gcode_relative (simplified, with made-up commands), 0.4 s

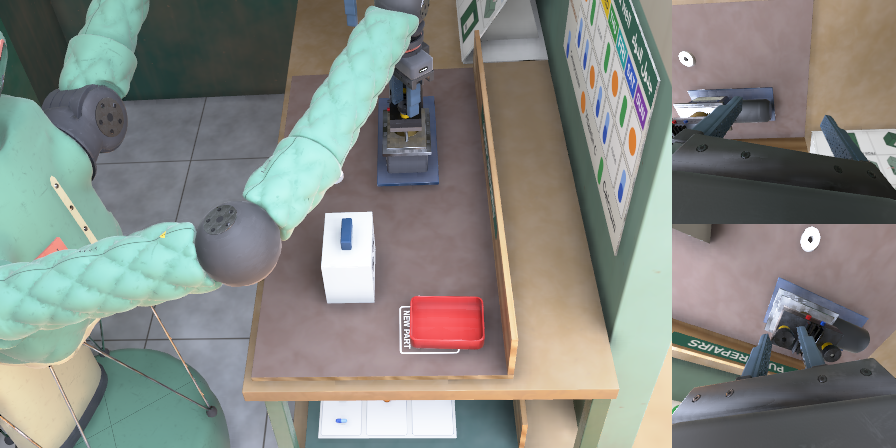R 684 387 192, 0 0 -100, -78 63 1, 37. L 534 619 237, 0 0 -100, 0 100 0, 110. Camera 1005 -724 1125, -27 62 -73, 95 31 -9

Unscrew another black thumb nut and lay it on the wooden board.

T1 G91 G1 X-0.7 Y0.2 Z1.0 A-0.1 B-0.1 C-46.3 S37.2
T2 G91 G1 X-0.2 Y-0.1 Z0.2
